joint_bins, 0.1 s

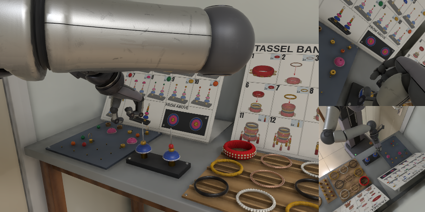R joints 82 53 84 130 41 87 -71, 448 -95 901, 5 12 -99, 91 -43 0, 9, tips 15 24 90, 15 55 91, 6 36 62, -8 34 55. Torso joints 769. Base. Camera -114 -461 1143, 86 42 -29, 43 -90 -3

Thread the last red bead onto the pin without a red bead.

121 108 129 114 127 139 141 29 128 128 128 128 128 128 128 128 128 128 128 128 128 128 128 128
